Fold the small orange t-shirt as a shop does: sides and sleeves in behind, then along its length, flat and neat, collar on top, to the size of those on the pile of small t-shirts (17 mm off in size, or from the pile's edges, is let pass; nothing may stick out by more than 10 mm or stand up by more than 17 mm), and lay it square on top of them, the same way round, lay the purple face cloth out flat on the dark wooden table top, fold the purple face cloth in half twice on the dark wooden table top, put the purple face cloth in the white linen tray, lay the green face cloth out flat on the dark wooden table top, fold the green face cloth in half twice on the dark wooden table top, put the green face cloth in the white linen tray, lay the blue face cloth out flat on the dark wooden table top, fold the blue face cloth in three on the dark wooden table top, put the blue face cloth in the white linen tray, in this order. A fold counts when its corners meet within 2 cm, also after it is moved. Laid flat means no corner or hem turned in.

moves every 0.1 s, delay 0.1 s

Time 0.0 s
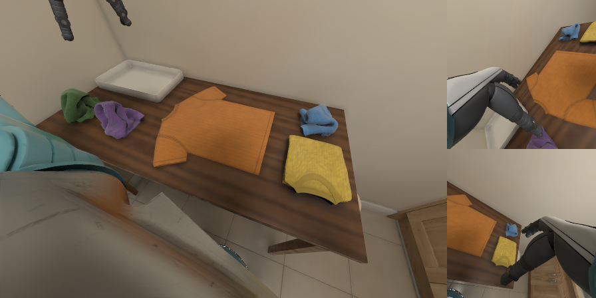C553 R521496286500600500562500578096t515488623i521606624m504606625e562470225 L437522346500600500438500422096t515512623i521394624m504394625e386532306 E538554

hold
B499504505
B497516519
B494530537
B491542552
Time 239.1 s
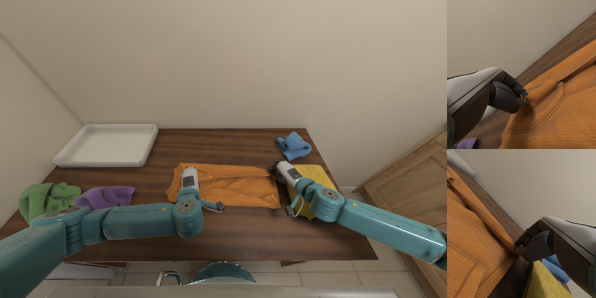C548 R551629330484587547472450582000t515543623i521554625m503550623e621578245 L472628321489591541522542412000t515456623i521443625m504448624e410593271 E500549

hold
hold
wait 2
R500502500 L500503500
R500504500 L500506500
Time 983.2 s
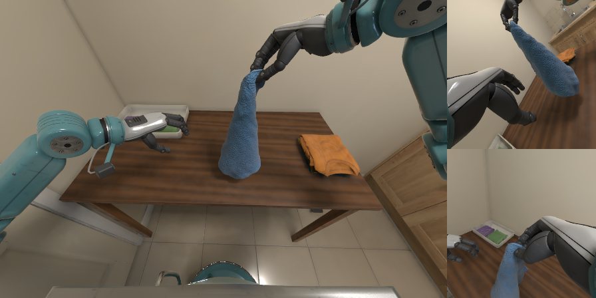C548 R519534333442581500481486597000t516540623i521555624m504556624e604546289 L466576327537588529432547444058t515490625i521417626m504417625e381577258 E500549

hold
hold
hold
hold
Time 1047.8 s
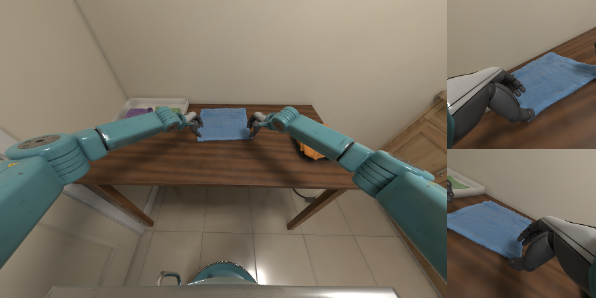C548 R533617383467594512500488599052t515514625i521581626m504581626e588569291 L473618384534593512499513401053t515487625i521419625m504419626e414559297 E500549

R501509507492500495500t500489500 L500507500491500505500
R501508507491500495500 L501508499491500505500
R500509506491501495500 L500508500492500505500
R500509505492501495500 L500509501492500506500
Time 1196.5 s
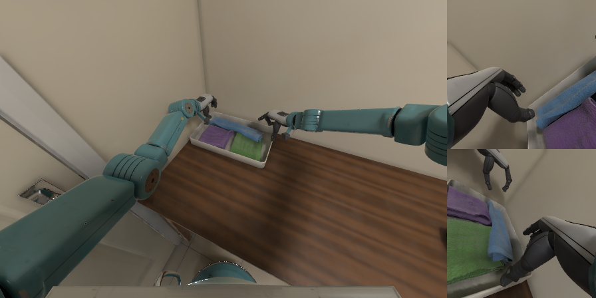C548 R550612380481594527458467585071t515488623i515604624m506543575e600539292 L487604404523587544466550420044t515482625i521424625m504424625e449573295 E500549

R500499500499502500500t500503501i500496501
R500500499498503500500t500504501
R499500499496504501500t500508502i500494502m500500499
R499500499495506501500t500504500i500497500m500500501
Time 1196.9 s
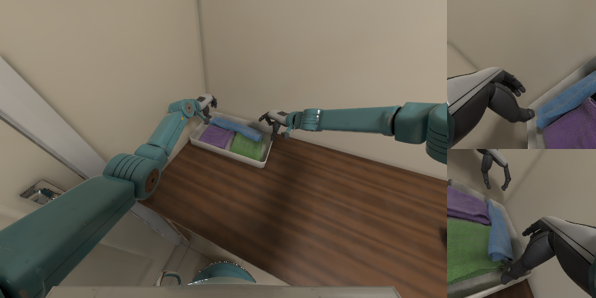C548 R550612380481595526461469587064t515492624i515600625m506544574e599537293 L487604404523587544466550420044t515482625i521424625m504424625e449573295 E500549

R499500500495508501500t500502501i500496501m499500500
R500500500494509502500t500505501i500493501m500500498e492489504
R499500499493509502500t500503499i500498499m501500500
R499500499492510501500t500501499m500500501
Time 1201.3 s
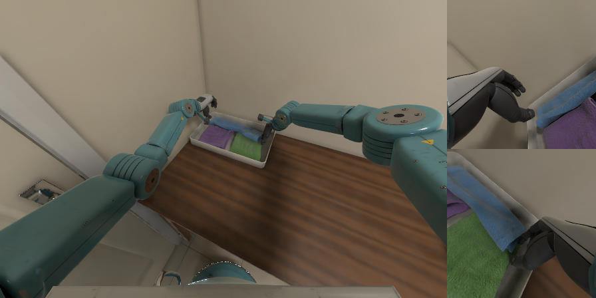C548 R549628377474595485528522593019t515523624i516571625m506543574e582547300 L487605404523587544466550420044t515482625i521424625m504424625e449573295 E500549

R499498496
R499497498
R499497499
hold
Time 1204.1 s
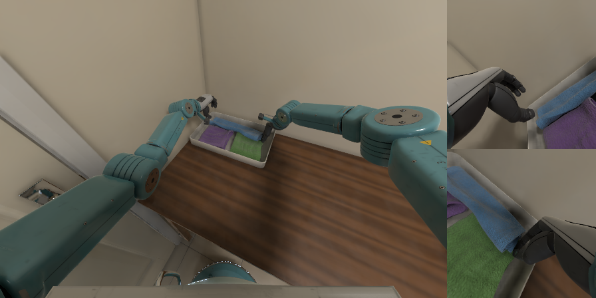C548 R550628378474595485528522593000t516538623i517555625m506544570e581548300 L487605404523587544466550420044t515482625i521424625m504424625e449573295 E500549

Rt501508497i501492497m500500497
Rm500500497
Rm500500497
Rm500500497
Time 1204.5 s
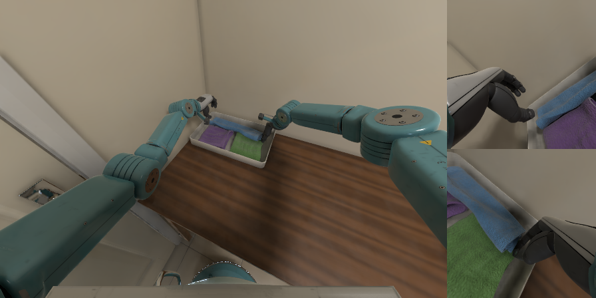C548 R550628378474595485528522593000t516538623i517554624m506544566e581548300 L487605404523587544466550420044t515482625i521424625m504424625e449573295 E500549

Rm500500497
Rm500501498
R501500501m500501498
hold
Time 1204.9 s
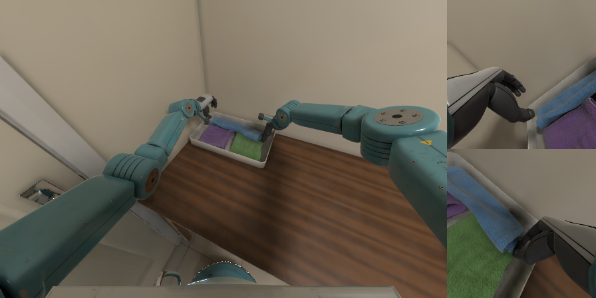C548 R550627379474595485528522593000t516538623i517554624m506545563e581548300 L487605404523587544466550420044t515482625i521424625m504424625e449573295 E500549

R502500502
R503499503
R504499503
R504499503
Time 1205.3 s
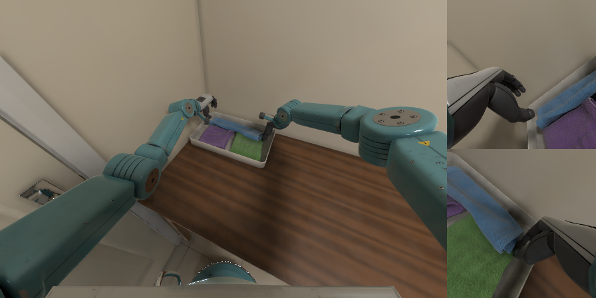C548 R551627380474595485528522593000t516538623i517554624m506545563e581549300 L487605404523587544466550420044t515482625i521424625m504424625e449573295 E500549

R504499504
R504500504
R504500504
R503500503
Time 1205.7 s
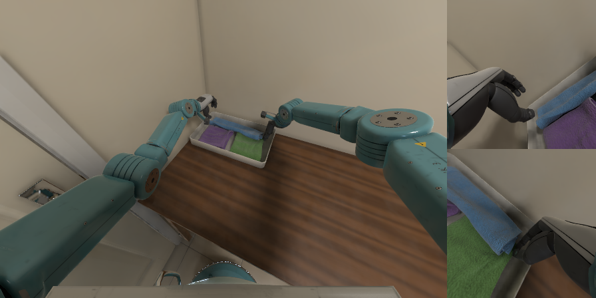C548 R553627381474595485528522593000t516538623i517554624m506545563e580550300 L487605404523587544466550420044t515482625i521424625m504424625e449573295 E500549

R502499502
hold
hold
R500500501
R500501501
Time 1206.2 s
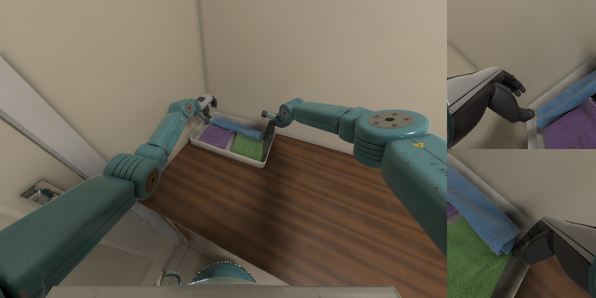C548 R554627382474595485528522593000t516538623i517554624m506545563e579550300 L487605404523587544466550420044t515482625i521424625m504424625e449573295 E500549

R500501501
R500501502t500508498
Rt500505499i500495499m500500502
R501500502t500499500i500502500m500499504
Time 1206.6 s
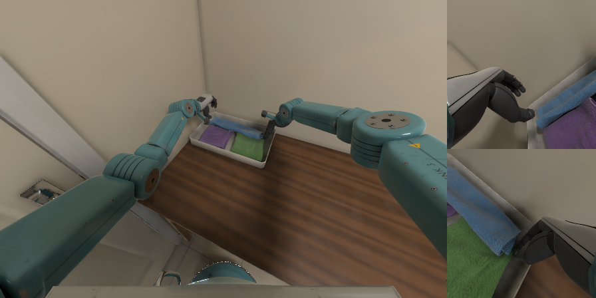C548 R554627382474595485528522593000t515538624i516555625m506545563e578551300 L487605404523587544466550420044t515482625i521424625m504424625e449573295 E500549

R502500502t500494501i499507501m500499509
R502500502t500496501i499505501m500499506
R501499502t500492501i499508501
R501499502t500497500i500503500m500500502
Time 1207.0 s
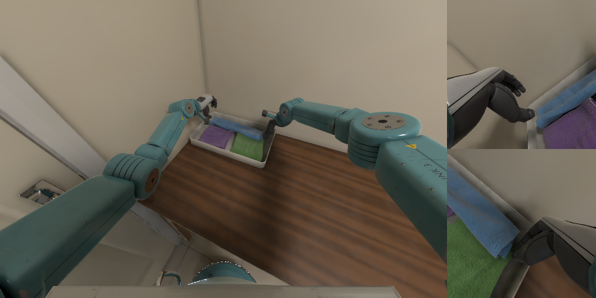C548 R554627383474595485528522593003t515533625i516560626m506543570e577551300 L487605404523587544466550420044t515482625i521424625m504424625e449573295 E500549

R502498501t500494500i500506500m500500502
R503497501t500499500i500501500m500500502
R503493500t500495500i499505500m500500502
R503491499t500499500i499501500m500500502
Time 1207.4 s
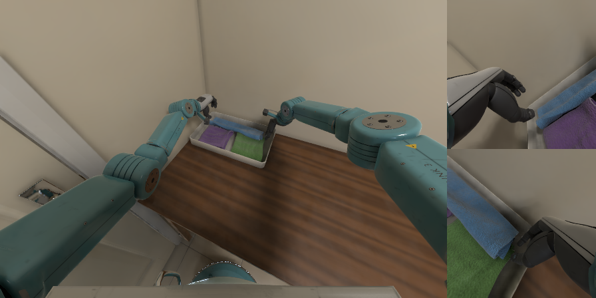C548 R555626383474595485528522593011t515528625i516565626m506543573e578551300 L487605404523587544466550420044t515482625i521424625m504424625e449573295 E500549

R504487496t500493500i500507500
R506484495t500499500i500501500e516482498
R507481493t500494500i500506500
R507481492t500494500i500506500
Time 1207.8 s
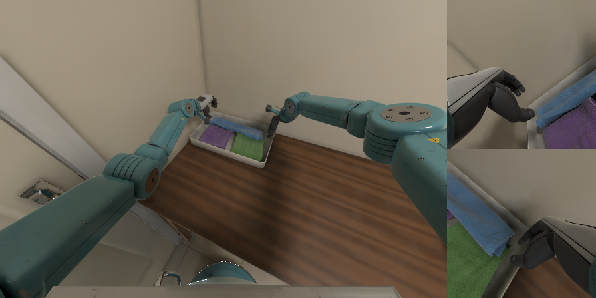C548 R557619381474595485528522593018t515524625i515570626m506543574e584544300 L487604404523587544466550420044t515482625i521424625m504424625e449573295 E500549

R505488494
hold
hold
hold
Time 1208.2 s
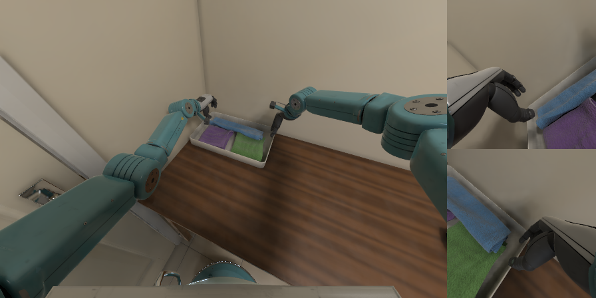C548 R559616380474595485528522593026t515519625i515575626m506543574e587541298 L487605404523587544466550420044t515482625i521424625m504424625e449573295 E500549

hold
R502497498502498500500t500496500i500504500
R504495496504495499500t500490500i500509500
R506492493507493498500t500486500i500514500
R507492490508491498500t500488500
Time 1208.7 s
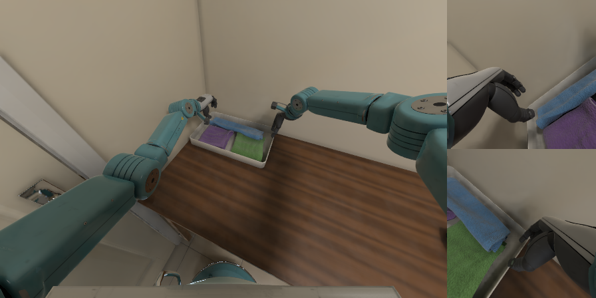C548 R560615379475596488524518595035t515512625i515582626m506543574e592539296 L488604404523587544466550420044t515482625i521424625m504424625e449573295 E500549

R509492488509490498500
R510494488510490498500
R510495488510490498500
R511497487509489499500
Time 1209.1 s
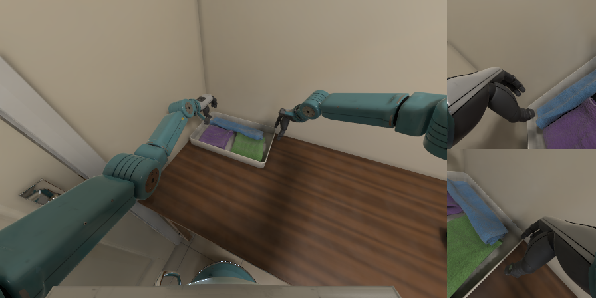C548 R564612375480598498511504599049t515503625i515590626m506543574e603536290 L487604404523587544466550420044t515482625i521424625m504424625e449573295 E500549

R512498487509489499500e523497482
R513500487509489500500e521499483
R513501486509489501500e521502482
R515501486509489501500
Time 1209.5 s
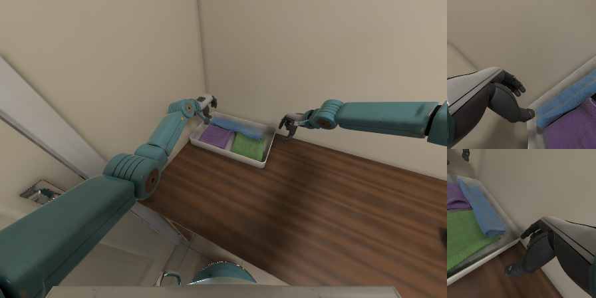C548 R569611370480598508495491599049t515502625i515590626m506543574e612535283 L487604404524587544466550420044t515482625i521424625m504424625e449574295 E500549

R516502486509489500500
R516502486509490500500
R513503488507491501500
R510503491505494501500
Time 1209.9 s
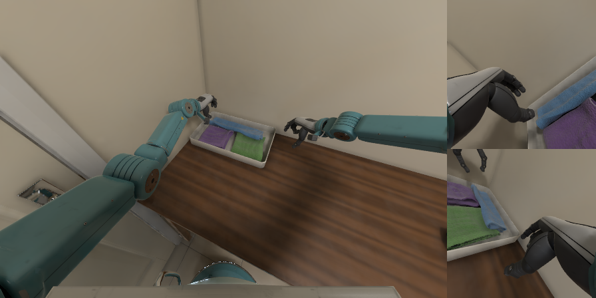C548 R575611364478596518480478595049t515502625i515590626m506543574e619537275 L487604404523587544466550420044t515482625i521424625m504424625e449574295 E500549

R505502496503497500500
hold
R500500500
hold
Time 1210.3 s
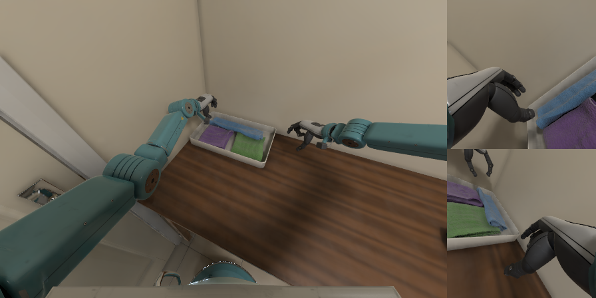C548 R577612362477595521476474594049t515502625i515590626m506543574e620537273 L487604404523587544466550420044t515482625i521424625m504424625e449574295 E500549

hold
R499498498t500493500i500508500 L501498499t500505500i500495500m500495500
R498495496500501500500t500488499i500513499 L501496498t500511500i500489500m500490500
R497492494501503501500t500487498i500513498 L502494497t500515500i500485500m500485500e496502499
R497490493501504501500 L503492497t500517500i500483500m500483500e494502499
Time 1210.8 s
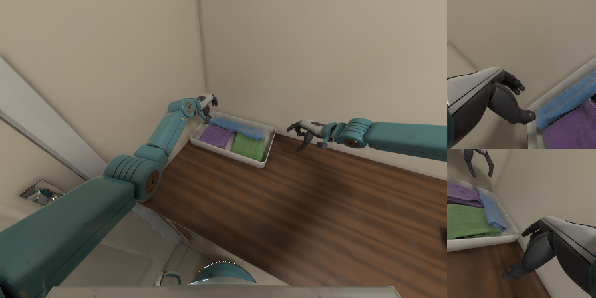C548 R576610361477595521478474594066t515492624i515603625m506543574e622539271 L488603404523587544465550420063t515492625i521414626m504414625e448574295 E500549

R497488492502505500500 L503491496t500518499i500484500m500483500e495503499
R497488492502505500500 L502492496t501515498i500489499m500486500e496504498
R497488492502505500500 L502492496i500493498e496503498
R497488492502504500500 L503492496e496503499
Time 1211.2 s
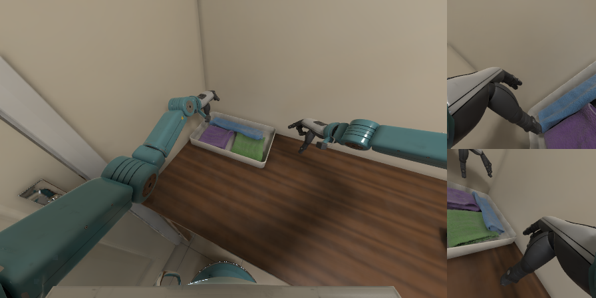C548 R575605358479594525485471595071t515488623i515605624m506543574e625542265 L489599402523587544466550420096t515511623i521399626m504395626e446576294 E500549

R496488492501504500500 L503492496e497502499
R497489492501504501500 L503492496e498502499
R496488492502504501500 L503491496e501502498
R497488491502505500500 L503491496e503503498
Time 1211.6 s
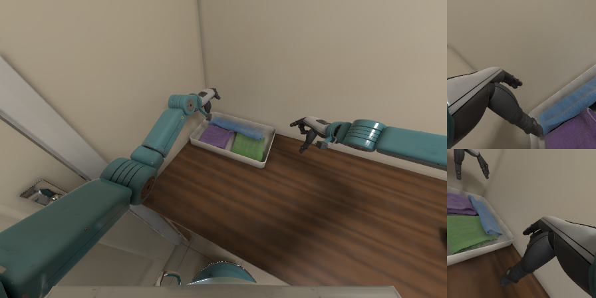C548 R573600355479594529491469595071t515488623i515605624m506543574e627543262 L490596400523587544466550420096t516512623i521399626m504394626e446577294 E500549

R497488491501505500500 L504491496e504503498
R497489492501504500500 L503492496e504503498
R497491494502503500500 L502494497e504502498
R498493496501502500500 L501495498
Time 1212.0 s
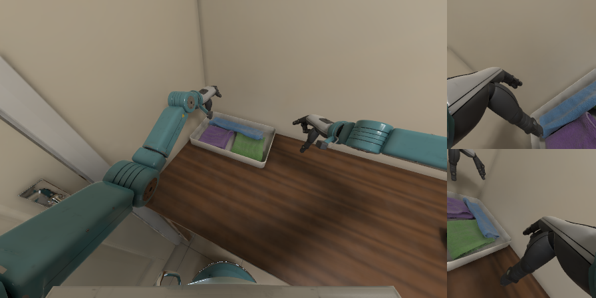C548 R572596352481593532496467594071t515488623i515605624m506543574e628542259 L491593399523587544466550420096t516512623i521399626m504394626e447578293 E500549

R499497498
R499499499500501500500
L500500500
hold
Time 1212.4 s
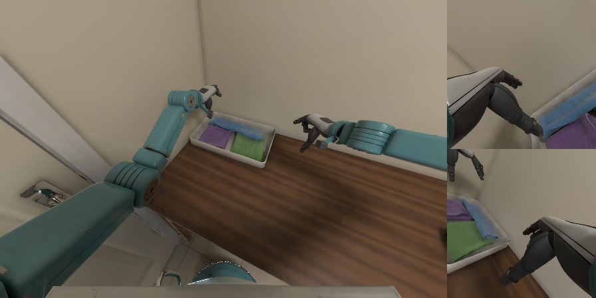C548 R572595351482593533498466594071t515488623i515605624m506543574e629542259 L492592399523587544466550420096t516512623i521399626m504394626e447578293 E500549

hold
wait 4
B497498495
B489492483
B478484466
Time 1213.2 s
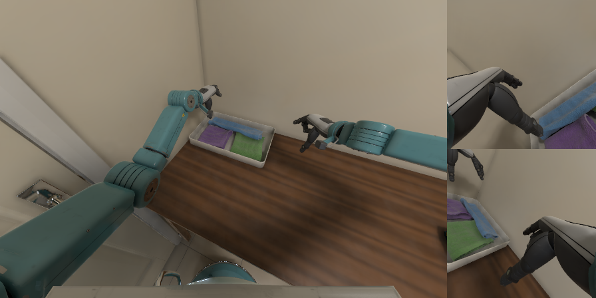C548 R572595351482593533498467594071t515488623i515605624m506543574e629542260 L492592398524587544466550420096t516512623i521399626m504394626e447578292 E500549

B468477450
B461472440
L501499499 B458470435
B458470434
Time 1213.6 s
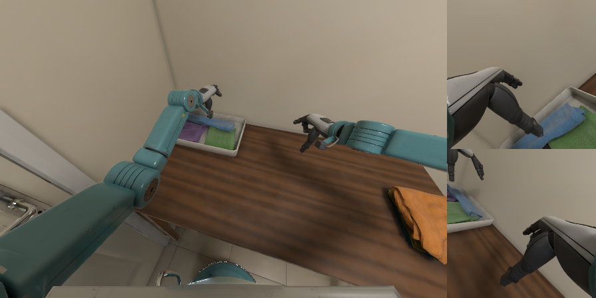C548 R572595351482593533498466594071t515488623i515605624m506543574e628542259 L492592398523587544465550420096t516512623i521399626m504394626e447578293 E500549

B462473439
B468477450
B477483464
B488491480
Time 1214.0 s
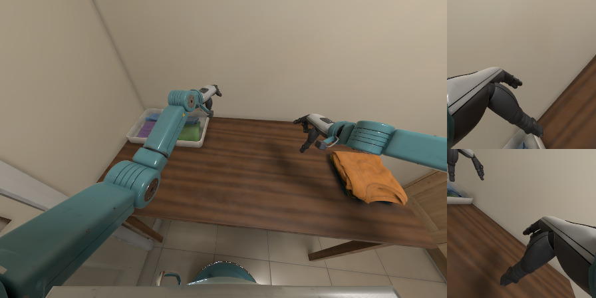C548 R572595351482593533498466594071t515488623i515605624m506543574e628542259 L492592399523587544466550420096t516512623i521399626m504394626e447578293 E500549

R498500502500500500500
hold
hold
hold
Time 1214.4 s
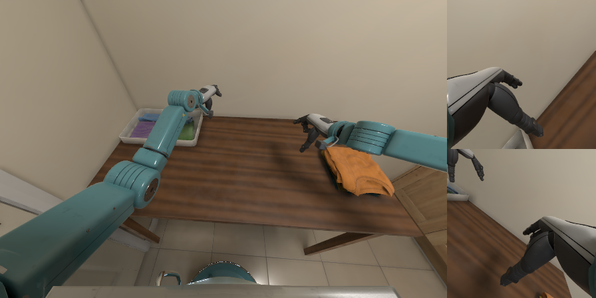C548 R572595351482593533498466594071t515488623i515605624m506543574e629542258 L492592398523587544466550420096t516512623i521399626m504394626e448578292 E500549

hold
hold
hold
hold
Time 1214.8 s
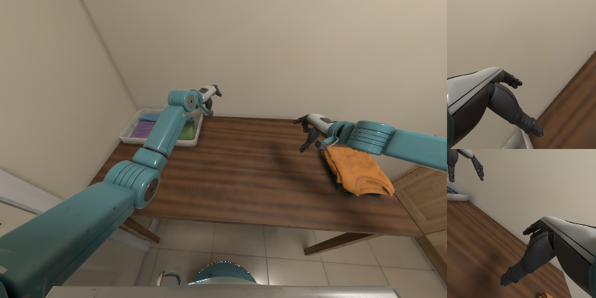C548 R572595351482593533498466594071t515488623i515605624m506543574e629542259 L492592399523587544466550420096t516512623i521399626m504394626e447578293 E500549

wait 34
Li500496499
hold
hold
hold
hold
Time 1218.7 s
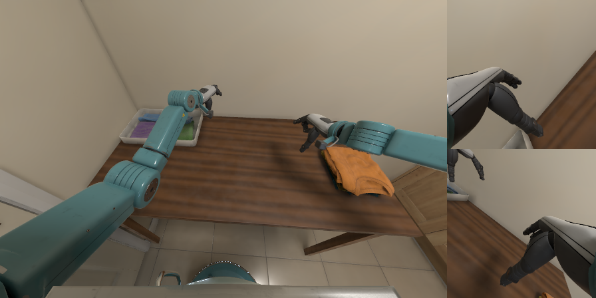C548 R572595351482593533498466594071t515488623i515605624m506543574e629542259 L492592399523587544466550420096t516512623i521394624m504394626e447578293 E500549

hold
hold
hold
hold
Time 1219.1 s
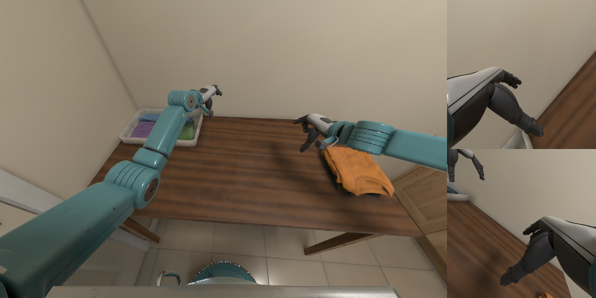C548 R572595351482593533498466594071t515488623i515605624m506543574e629542259 L492592399523587544466550420096t516512623i521394624m504394626e447578293 E500549

done
